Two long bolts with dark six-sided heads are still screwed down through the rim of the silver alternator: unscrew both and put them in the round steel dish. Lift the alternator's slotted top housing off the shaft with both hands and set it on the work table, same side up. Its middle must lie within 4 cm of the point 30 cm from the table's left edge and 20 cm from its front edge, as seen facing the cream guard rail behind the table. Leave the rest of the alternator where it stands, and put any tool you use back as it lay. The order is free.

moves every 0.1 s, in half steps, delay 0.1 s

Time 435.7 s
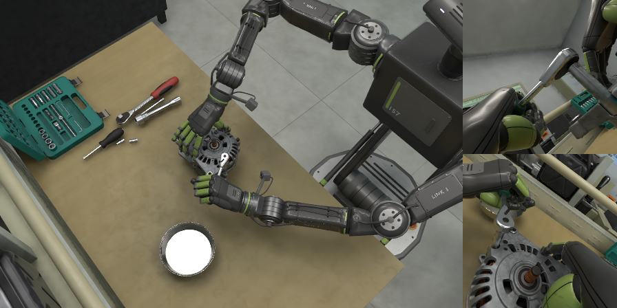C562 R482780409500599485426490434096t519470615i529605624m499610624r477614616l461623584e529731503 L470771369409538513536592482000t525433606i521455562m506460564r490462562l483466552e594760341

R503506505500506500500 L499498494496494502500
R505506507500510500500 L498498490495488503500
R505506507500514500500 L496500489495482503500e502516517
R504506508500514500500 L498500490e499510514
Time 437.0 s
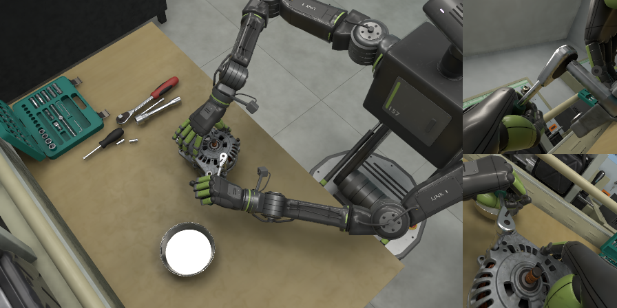C562 R483780409499599486422490439096t514471615i530605624m500611623r479617615l461623584e529731503 L470772367408539504538591485000t525433606i521455562m505460564r490463562l483466553e596763342

Lm501499499r500499492
Lm500499499r499499492
R504508508499516502500 L499500492497482503500m499499499
R504508508499522502500 L499502489497476503500e501522527
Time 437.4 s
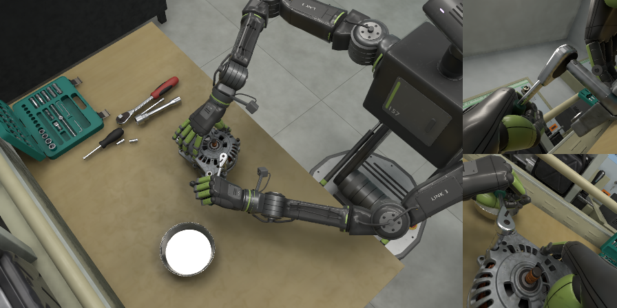C562 R483780409499599486422490439096t515470615i530605624m501611623r479617615l461623584e529731503 L470772367408538503537592485000t525433606i521455562m507460564r491464560l483466552e596764343

L499504489e498516524
L498502490496482502500e499510523
L499502492e497510523
Le497510523
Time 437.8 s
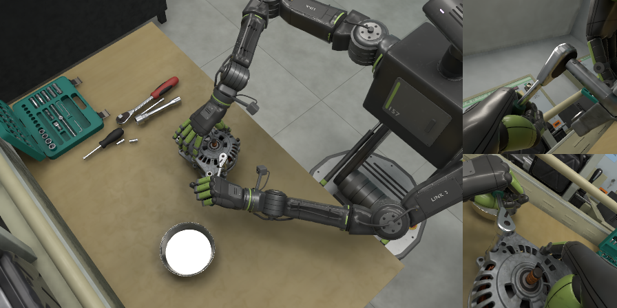C562 R483780409499599486420490441096t511471615i531605624m501612623r480618615l461623584e529731502 L470772366408539500539591488000t525433606i521455562m506460564r491464560l483467552e596765343

hold
hold
R502508510499522502500 L499502489496480505500
R502508510499526502500 L501504486496474505500
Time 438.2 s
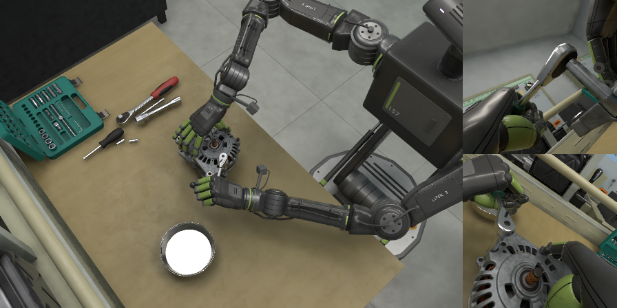C562 R483780409499599486419490441096t510471615i531605624m502612623r480619614l461623584e529731502 L470772366408539499539591488000t525433606i521455562m506460564r491464560l483467552e597766343

L500504487497474503500
Li499504501m499500500r499498498
Rt514517508 L498502490495482503500i499505499r498497498
hold
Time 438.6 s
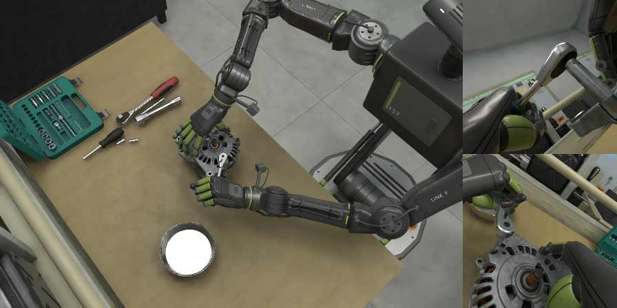C562 R483780409498599486419490443096t508471614i532605624m502613623r480620614l461623584e528731502 L471772365408540496540591490000t525433606i521455562m505460564r491463562l483467554e597767344

L500502490495482506500t502483485
R502510510499524502500 L502500488497478510500r498498495e492502522
R502508510499528502500 L503496487497474516500m500499499r497499494e488498527
L502496488499476514500e489500530
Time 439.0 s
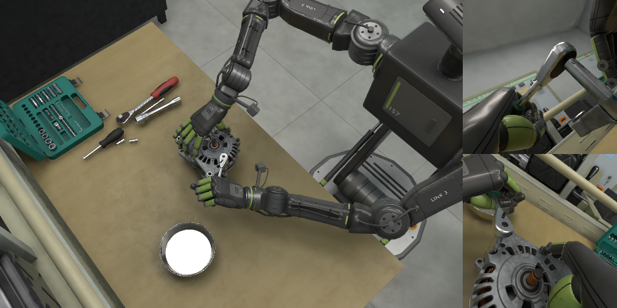C562 R483780408498599486417491445096t507472614i532604624m503613623r481620614l461623584e528731502 L471771365407536493536593493000t525433606i521455562m505460565r490464562l483467554e597767344

R500510510499524502500
hold
hold
R501510511497526500500 L500502490495476503500
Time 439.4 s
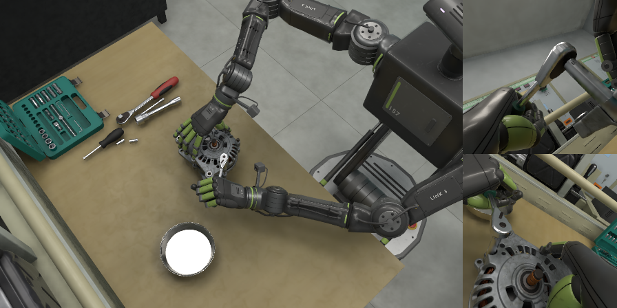C562 R483780409498599486417491446096t506472614i532604624m503613623r481620614l461623584e528731502 L471771365406534493534594494000t525433606i521455562m505460565r490464562l482467554e596766344

R501508511497530500500 L501502486493472502500e494512529
R500510510499528502500 L502504488493474502500e494508526
R501510508
R501510508499522502500
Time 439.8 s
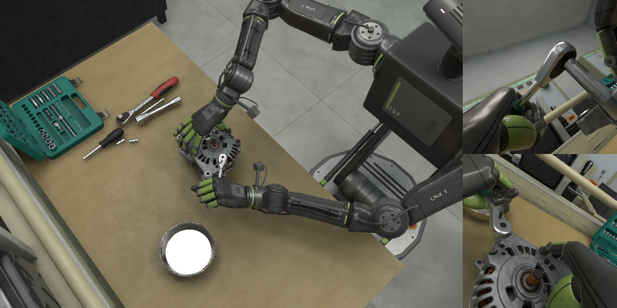C562 R483780409498599486414491449096t506472614i532604624m503613623r481620614l461623584e528731501 L472771363407535489536593495000t525433606i521455562m505460564r490464562l482467554e597767344

hold
hold
hold
R501510508499522502500 L505502491496476505500
R501510508499524502500 L510502488496470505500e498514527
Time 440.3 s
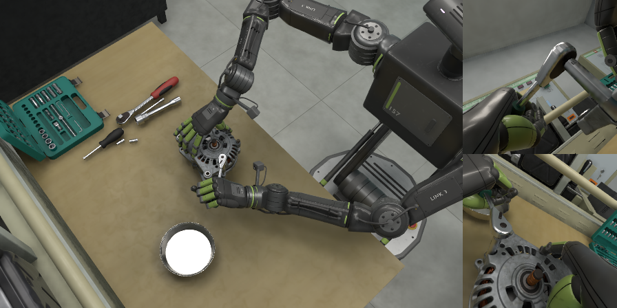C562 R483780409498599486414491450096t506472614i532604624m503613623r481621614l461623584e528731501 L472771363407535487536593496000t525433606i521455562m505460564r490464562l482467554e597767345

L513502485496468505500e500512526
R499510507499522502500 L514502486495468503500i499504501m500500499r501498496e497512526
R499510507499522502500 Lt502483485i499505500m501500499
L504502493496480502500i499505499m501500498r501498495
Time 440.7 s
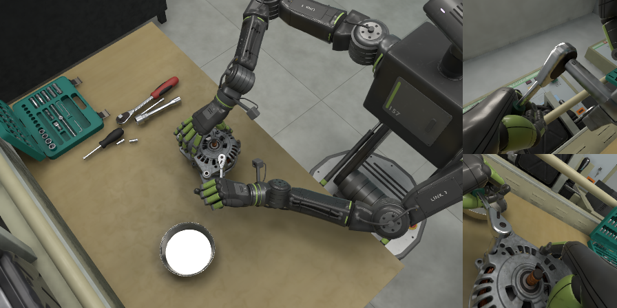C562 R483780409497599486412491453096t507472614i532604624m503613623r481620614l461623584e528731501 L474771361409535478536593499000t525433606i521455562m505460564r491464562l483467554e598769345

Lm501499498r500498494
Lt502483485r500499493
L504502495m500498498r499499493
R501510506499518502500 L508502494497480503500
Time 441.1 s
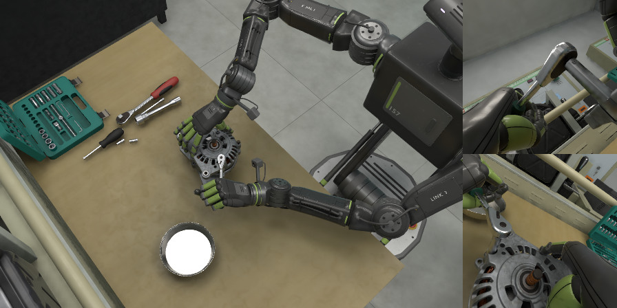C562 R483780409497599486412491453096t508472615i532604624m503612623r480620614l461623584e528731501 L474771361409535477536593499000t526433606i521455562m506460564r491464561l483467553e598769345

R501510506499520502500 L513502490496474502500e495506522
L516502490496472502500e494504521
R501510506499520502500 L515502491496472502500e494502521
L511502493e494504521
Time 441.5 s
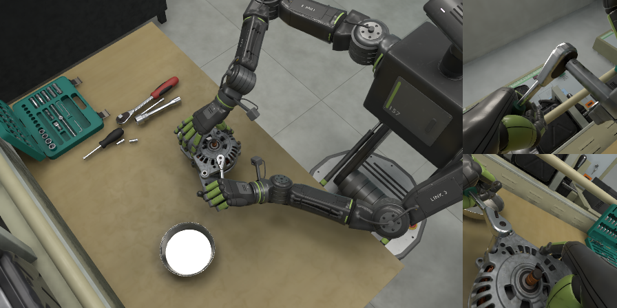C562 R483780409497599487411491456096t511471615i531604624m502612623r479618614l461623584e527731501 L477771359412534468535594503000t526433606i521455562m506460564r491464561l483467553e598770345

Li499504501m499500500r499497498
Li499505500m498500501
Lt502483485i499505499
hold
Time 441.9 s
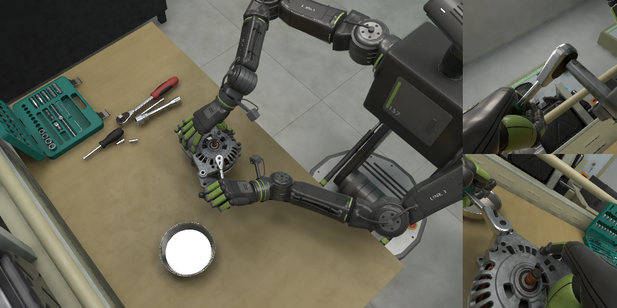C562 R483780410496599487410491458096t514471615i531605624m501611624r478617615l461623584e527731500 L477771358413534466535594504000t526433606i521455562m504460565r490464561l483467553e598770346

L503502500497490500500m500500499r499497496
L507502498496486499500m501500498r498498496
R500510503499514502500 L513502497496482499500e496500515
R500510503499516502500 L515504497498480499500e493498515
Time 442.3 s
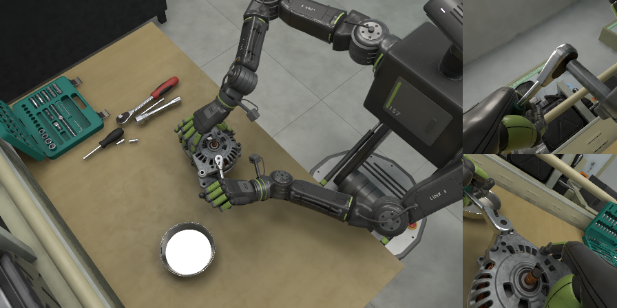C562 R483780410496599487409491459096t515471615i531605624m501611624r478617615l461623584e527731500 L478771358415535461536593506000t526433606i521455562m505460564r490464561l483467553e598770347

L515504497497480497500e493498515
R500510500497512500500 L511502499496486499500
Rt503518508
R501510498t500518508
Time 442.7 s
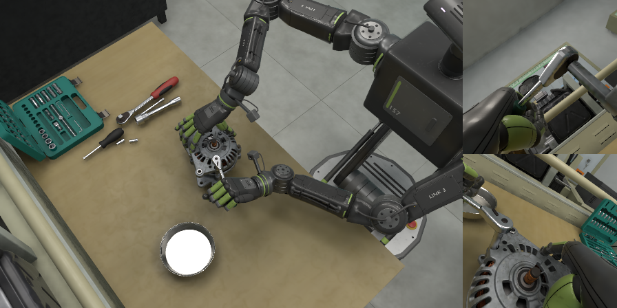C562 R483780410495599487408491462096t520471615i529605624m499610624r476614616l461623584e527731500 L480772357418536455536593508000t526433606i521455562m505460564r490464560l482467551e598770348

Rt497519508i502486503r499486504 L501502498497496500500
Rt494520508r500487504
Rt494520508m502488502
hold
L506502499497492500500e493494505
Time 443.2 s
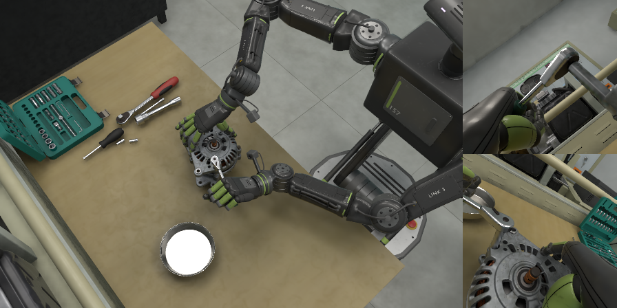C562 R483780410495599487407491464096t520471615i529605624m499610624r475614616l461623584e527731500 L481772357419536453536593509000t526433606i521455562m505460564r490464559l482467551e598770348

L513502497497484503500e490490510
L517500498497480503500e487488515
L517500498497480503500e489488517
Le491492514
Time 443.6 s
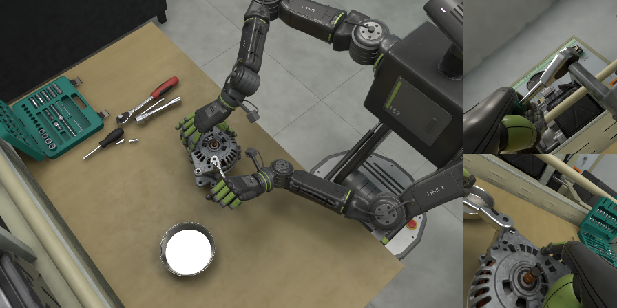C562 R483780410495599487407491464096t519471615i529605624m500610624r476614616l461623584e527731500 L484771357424534445533594513000t526433606i521455562m505460564r490464559l482467551e596768350

L503502497497494500500
hold
hold
L497500500499504502500
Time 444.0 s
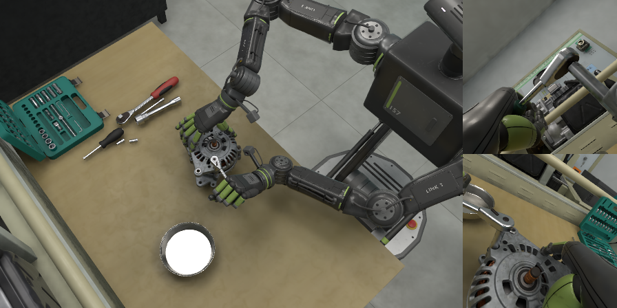C562 R483780410495599487407491464096t519471615i529605624m500610624r476614616l461623584e527731500 L485771357426534442532594514000t526433606i521455562m505460564r490464559l482467551e595768351

L493498502501508506500
L492496501502510507500
L492494501502508507500
L496494499503504505500
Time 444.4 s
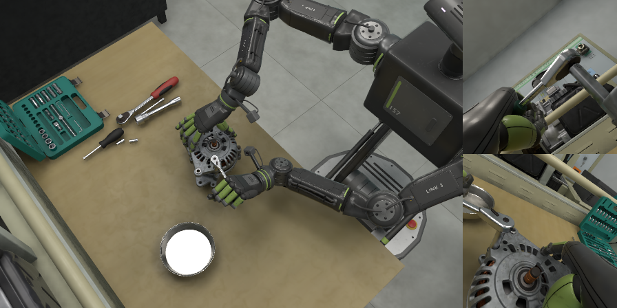C562 R483780411495599487407491464096t519471615i529605624m500610624r476614616l461623584e527731500 L483771357422532447529595514000t526433606i521455562m505460564r490464559l482467551e595768350

L500494500502498504500
L503496500
hold
L501498498503500500500
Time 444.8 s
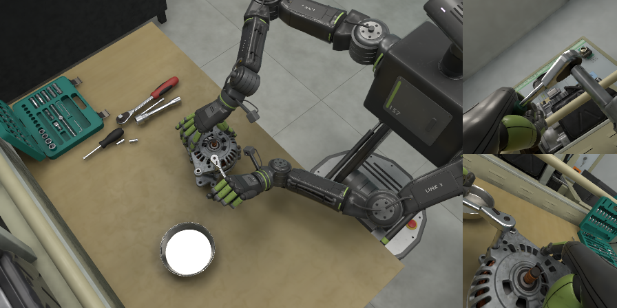C562 R483780411495599487407491464096t519471615i529605624m500610624r476614616l461623584e527731500 L483770357421530447527595514000t526433606i521456562m505460564r490464559l482467551e595768351

hold
hold
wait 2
L498500499
L497500497
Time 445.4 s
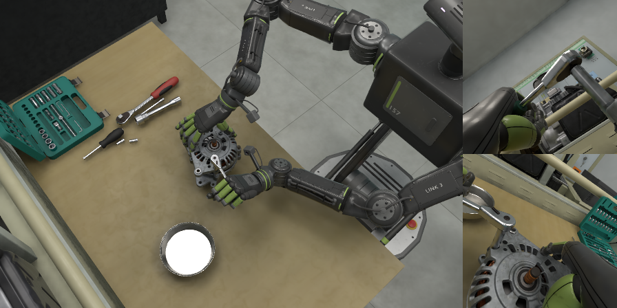C562 R483780410495599487407491464096t519471615i529605624m500610624r476614616l461623584e527731500 L483771357421531447527595515000t526433606i521456562m505460564r490464559l482467551e595768351

hold
hold
hold
L501496498496500499500
L503492497491500498500
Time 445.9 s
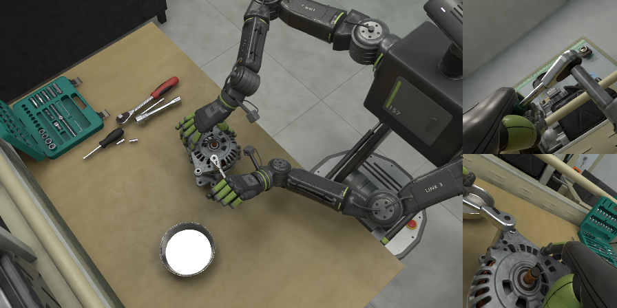C562 R483780411495599487407491464096t519471615i529605624m500610624r476614616l461623584e527731500 L483770357421530447527595514000t526433606i521456562m505460564r490464559l482467551e595768351

L504490498491498498500
L504490498493496496500
hold
L500498497498502499500
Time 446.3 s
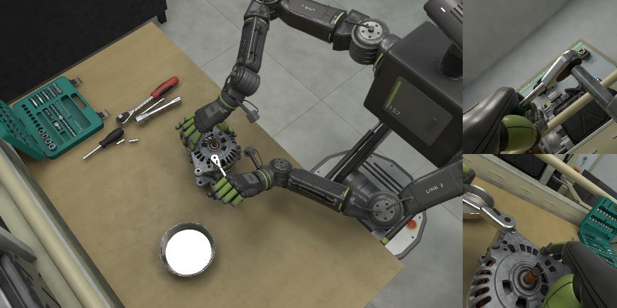C562 R483780411495599487407491464096t519471615i529605624m500610624r476614616l461623584e527731500 L483769357422528444528595509000t526433606i521456562m505460564r490464559l482467551e595767350

hold
hold
L498498499
hold
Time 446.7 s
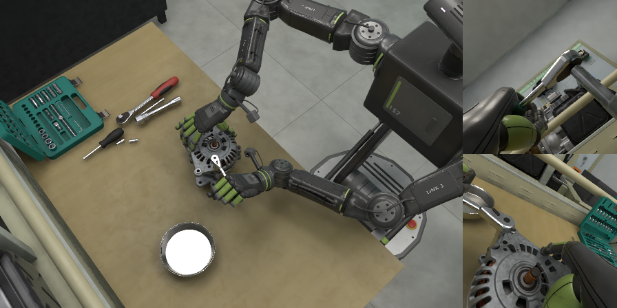C562 R483780410495599487407491464096t519471615i529605624m500610624r476614616l461623584e527731500 L483769357421528445529595508000t526433606i521456562m505460564r490464559l482467551e595767349

hold
L503498497500498503500
L505498497501496506500
L506502499504494498500
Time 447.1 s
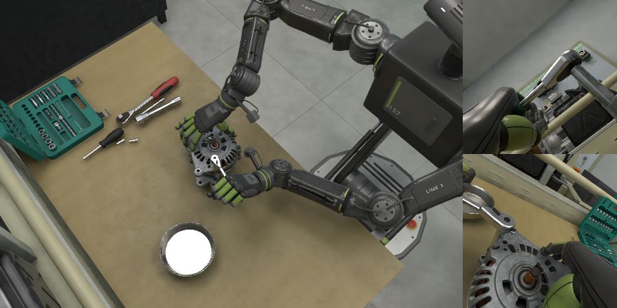C562 R483780410495599487407491464096t519471615i529605624m500610624r476614616l461623584e527731500 L484768357421526444526596508000t526433606i521456562m505460564r490464559l482467551e595768350

L504504498506496492500
L503500497505498497500
L501498496500500503500
hold
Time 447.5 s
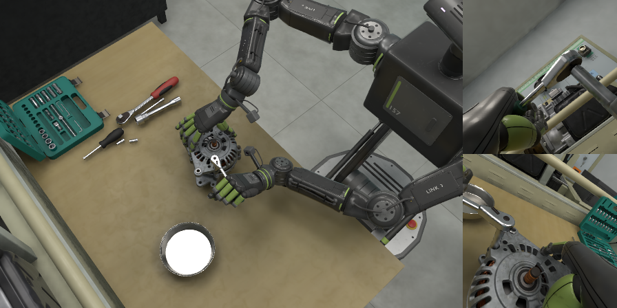C562 R483780410495599487407491464096t519471615i529605624m500610624r476614616l461623584e527731500 L484769357423529443528595511000t526433606i521456562m505460564r490464559l482467551e596768350

hold
L500500500503500497500
L500500500505500494500e497494495
L500502500508500491500e496490492
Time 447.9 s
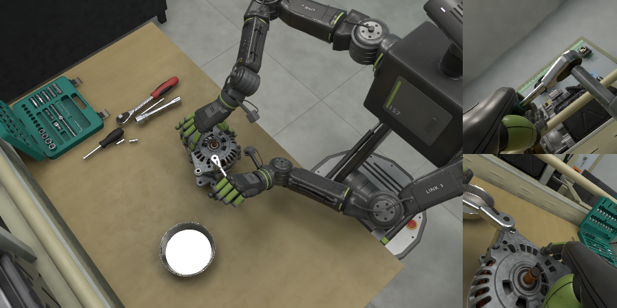C562 R483780410495599487407491464096t519471615i529605624m500610624r476614616l461623584e527731500 L484769357423531444529595512000t526433606i521456562m505460564r490464559l482467551e595768350

L500502497506502489500
L501502498504502495500e496490492
L501500498500500500500e494490498
L500498500499498502500e496494505
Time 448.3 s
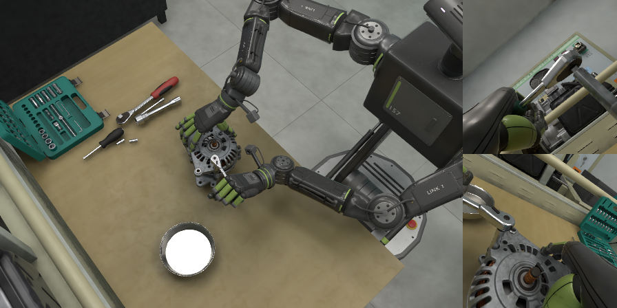C562 R483780410495599487407491464096t519471615i529605624m500610624r476614616l461623584e527731500 L484770357424534445533594513000t526433606i521456562m505460564r490464559l482467550e595766348

Le499498504
hold
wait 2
L501496498
L501494498
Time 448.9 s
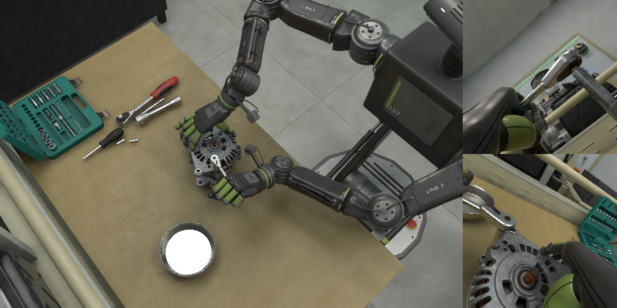C562 R483780410495599487407491464096t519471615i529605624m500610624r476614616l461623584e527731500 L484770357424534444532594513000t526433606i521456562m505460564r490464559l482467550e595766348

L501494498
L500494497
L500492497
L500490497
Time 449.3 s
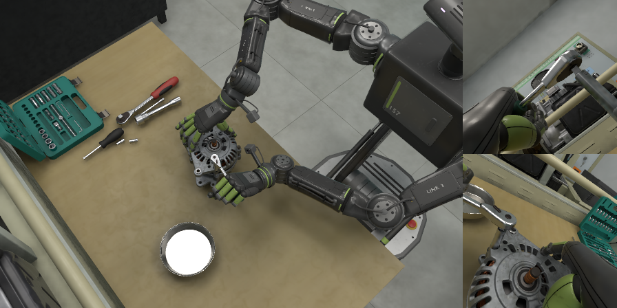C562 R483780410495599487407491464096t519471615i529605624m500610624r476614616l461623584e527731500 L484769357424534444532594513000t526433606i521456562m505460564r490464559l482467550e595765348

L501492498
L501494498
hold
hold
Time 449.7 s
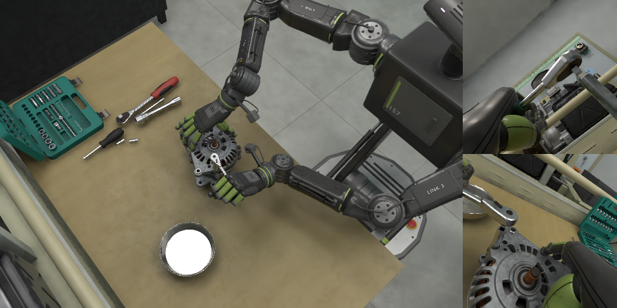C562 R483780410495599487407491464096t519471615i529605624m500610624r476614616l461623584e527731500 L484767357424534444532594513000t526433606i521456562m505460564r490464559l482467550e595765347

hold
Rt492499499i502509496m499514496r497514492
Rt488501500i503506497m500516495r496514492
Rt487503499i504506496m500516494r495513492
Rt490503499i503506496m500515492r496513490
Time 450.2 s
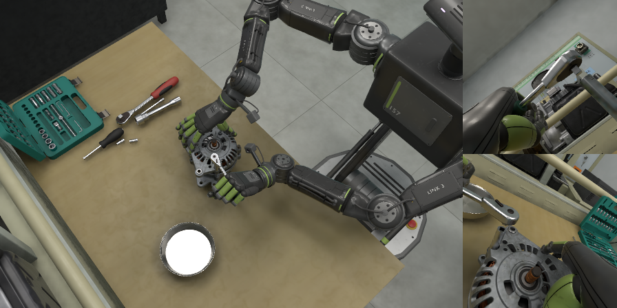C562 R484781410496599487407491464096t510471615i531611621m499623620r473627609l461623584e527732500 L484767357424534444532594513000t526433606i521456562m505460564r490464559l482467550e595765347

Rt497501499i501508495m499510495r497512490
Rt507501502i501511494r498510491
Rt512501503i501511493m499503499r500501500
Rt509502503i501511493m500503500r501496504
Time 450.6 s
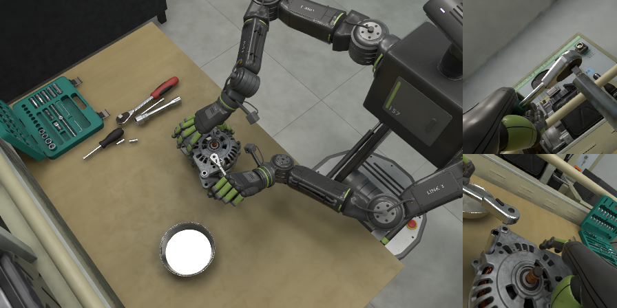C562 R483781410496599487407491465096t507471614i534621615m499635614r470640598l461623584e527732500 L484767357424534444532594513000t526433606i521456562m505460564r490464559l482467550e595765347

Rt503502502i501509493m500503500r501495505
Rt500501501i500506495m500503500r501496503 L501498498
Rt500501500i500503497m500502499
Rt498500499
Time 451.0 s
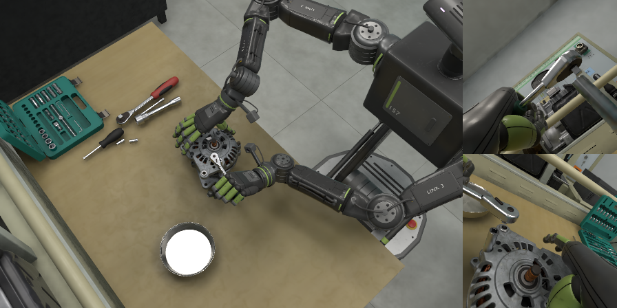C562 R483781411496599486407491464096t507470614i534632607m498639614r471635603l461623584e527732500 L484767357424534444532594513000t526433606i521456562m505460564r490464559l482467550e594765348

R500498497t498502500 L503498497501502498500
R506480499t502504503 L510490482500510500500
R507458498500502503500t505504504 L515482463500518500500
R508450491503510503500t505501502 L511482458500526500500
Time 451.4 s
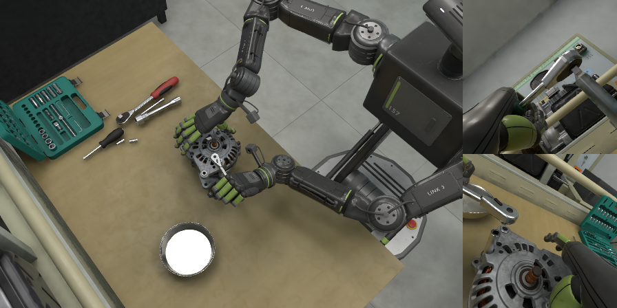C562 R484779410495599486407491465096t507471614i534632606m498640613r471634603l461623584e527731500 L485767355422534448533594511000t526433606i521456562m505460564r490464559l482467550e597765340

R510454485506516499500t503499500i496500501m503500500r505501502 L504488467502532501500e528480430
R508458481507520498500t503497499i493498503m504500501r509500503 L499494473500536500500
R504462480508522499500t504497499i492497504m504500501r509500503 L496492471500536500500
R505462478508520499500t503498499i495498503m503500501r507501501 L496492471500536500500
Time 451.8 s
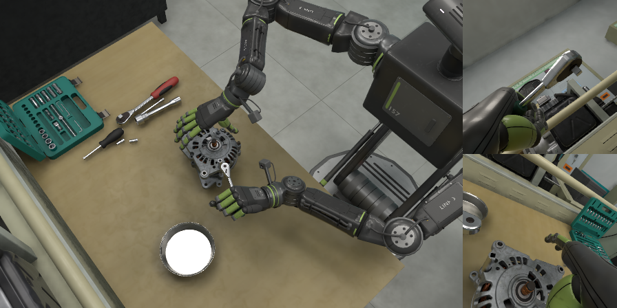C562 R485770407494599491403492476096t512471615i529632608m502640613r478635606l461623584e522730492 L484765348412534468535594503000t526433606i521456562m505460564r490464559l482467550e603761327

R505460478507520501500i497500501 L497492469500536500500
R505462478508520499500i499502499e478478448 L497494469500536500500
R506466479507520498500r501500500e479480450 L496494471501534498500
R504476488 L498496483501522498500
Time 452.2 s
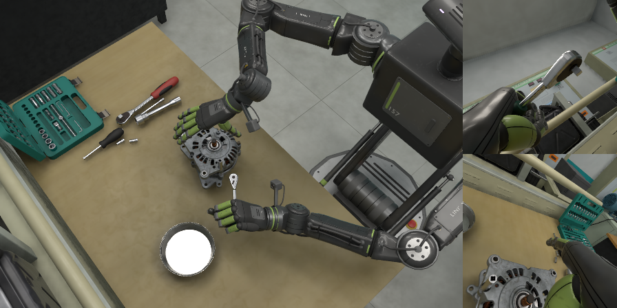C562 R485762403494600498401494490096t515469614i525632609m504640614r483636606l461623584e517726481 L482764343406534492534594494000t526433606i521456562m505460564r490464559l482467550e606756319

R503492497502504501500
R502498501
hold
L503496500
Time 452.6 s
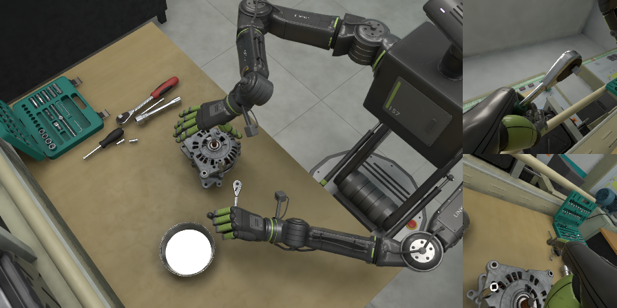C562 R485760402493600499400493494096t514469614i525632608m504640614r484636606l461623584e517726480 L482764342406534498534594492000t526433606i521456562m505460564r490464559l482467550e606754319

hold
hold
R501498498
hold
hold
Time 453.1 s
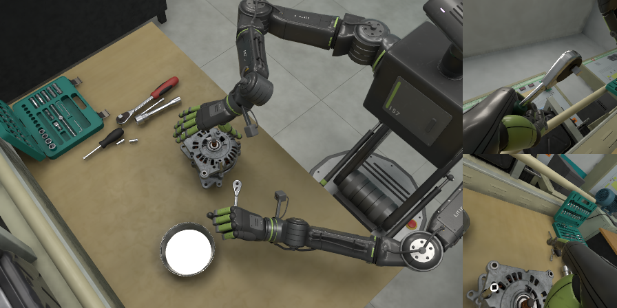C562 R485760402493600499400493494096t514469614i525632608m504640614r484636606l461623584e517726479 L482764342406534498534594492000t526433606i521456562m505460564r490464559l482467550e606754319

hold
Ri499499501m500499500
Rt500504503i499493506m501495503r500492506l501499502
Rt500511506i499484511m502484507r502454515l504480516
Rt501515507i500483511m502476510r505414493l513437515
Rt500513506i500481510m501475508r506418456l516421484
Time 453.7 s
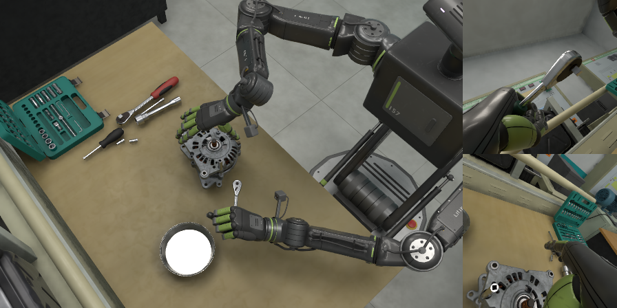C562 R485760402493600499400493494096t515479619i524618618m506624621r486585620l467597602e517726479 L482764342406534498534594492000t526433606i521456562m505460564r490464559l482467550e606754319

Rm501483504r504455450l511442458
Ri499493503l504479462
Rl501497484
Rm500499500r500500495l501500496
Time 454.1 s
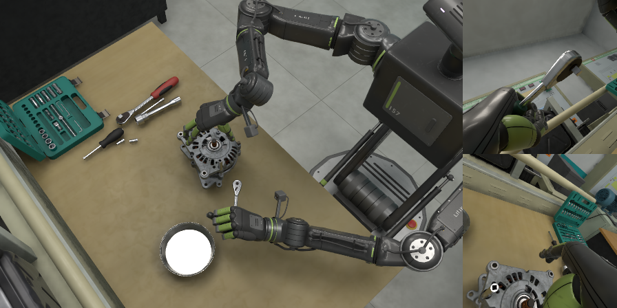C562 R485760402493600499400493494096t515488623i524606624m507607625r490540570l478539561e517726479 L482764342406534498534594492000t526433606i521456562m505460564r490464559l482467550e606754319

R509500489500510497500t500516501i500488501m500487500
R518504468498526496500t500511501
R526506452499538494500t501513500i500487500m500489499
R529508446499542494500t501511500i500489500m500488500e485496411
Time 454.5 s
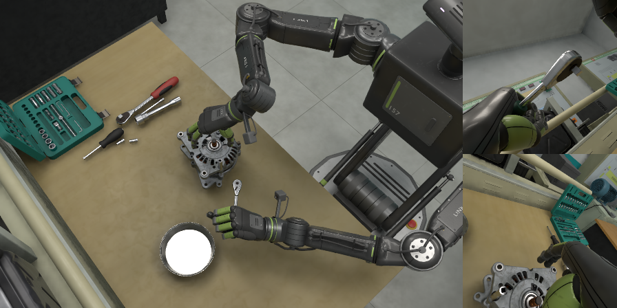C562 R488762396496600500401496511078t515501624i523593625m506594625r490540567l479539560e514726469 L482764342406534498534594492000t526433606i521456562m505460564r490464559l482467550e606754319

R527508455499536494500t500513500i500487500m500488500e492484421
R520508470500528497500t500514500i500488500m500488500e496490448
R511510483498516499500t500512500i500488500m500488500e499494466
R505514494498506499500t500510500i500488500m500488500e500494487
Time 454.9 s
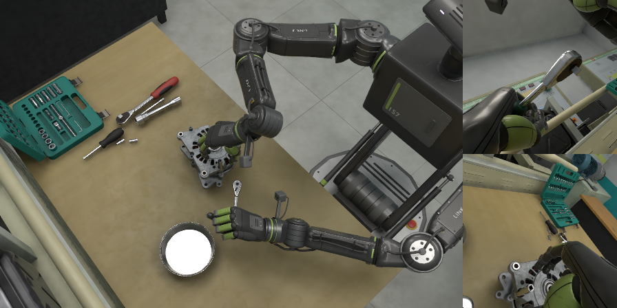C562 R491764389499600500405499531046t515517624i523578625m506579625r490540567l479539560e513724457 L482764342406534498534594492000t526433606i521456562m505460564r490464559l482467550e606755319

R503516500t500509500i500488500m500488500e500496500
R503514500t500509500i500495500m500489500e500496500
R503516500t500503500i500495500m500495500e500500500
R503516500t500503500m500497500e500502500
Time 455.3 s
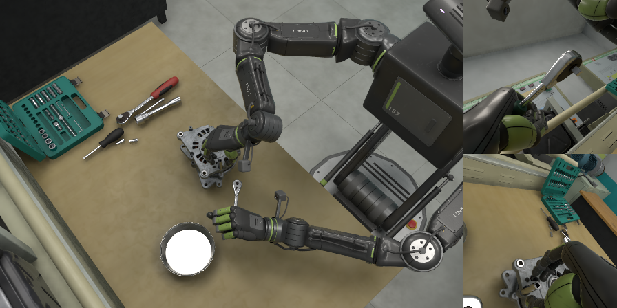C562 R491768389499600500405499532024t515527624i523567625m506566625r490540567l479539560e513723457 L482764342406534498534594492000t526433606i521456562m505460564r490464559l482467550e606755319

R503512500t500503499m500498499r500500499l500500499
Rt501514496i499493498m500492497r500500497l500500498
Rt500504499i500497499m500498499r500500499l500500499
Rt501510497i499494498m500495498r500501498l500500498
